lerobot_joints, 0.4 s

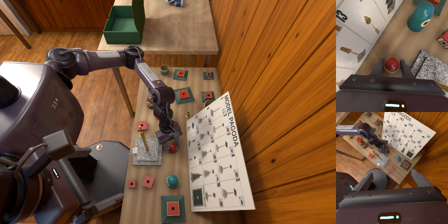R joints 16 140 30 113 -50 67 -61, 382 -183 467, 30 35 -89, 73 -68 -2, 110. L joints 64 38 -73 99 -66 -17 -100, 518 44 17, 23 -39 -89, -86 -52 0, 47. Torso joints 614. Base. Camera 528 -244 819, -5 52 -85, 100 8 -1
{"right_j1.pos": 16.3, "right_j2.pos": 140.4, "right_j3.pos": 29.6, "right_j4.pos": 113.1, "right_j5.pos": -49.9, "right_j6.pos": 66.6, "right_j7.pos": -61.3, "right_grip.pos": 100, "left_j1.pos": 64.4, "left_j2.pos": 38.4, "left_j3.pos": -72.6, "left_j4.pos": 99.2, "left_j5.pos": -65.6, "left_j6.pos": -17.0, "left_j7.pos": -99.6, "left_grip.pos": 43, "t1.pos": 614.3, "forward.pos": 0.0, "left.pos": 0.0, "turn_left.pos": 0.0}

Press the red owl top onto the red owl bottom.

{"right_j1.pos": 16.4, "right_j2.pos": 140.4, "right_j3.pos": 29.6, "right_j4.pos": 113.1, "right_j5.pos": -49.9, "right_j6.pos": 66.6, "right_j7.pos": -61.3, "right_grip.pos": 100, "left_j1.pos": 67.4, "left_j2.pos": 39.2, "left_j3.pos": -70.3, "left_j4.pos": 101.5, "left_j5.pos": -70.1, "left_j6.pos": -15.5, "left_j7.pos": -94.8, "left_grip.pos": 28, "t1.pos": 614.3, "forward.pos": 0.1, "left.pos": 0.1, "turn_left.pos": 0.0}
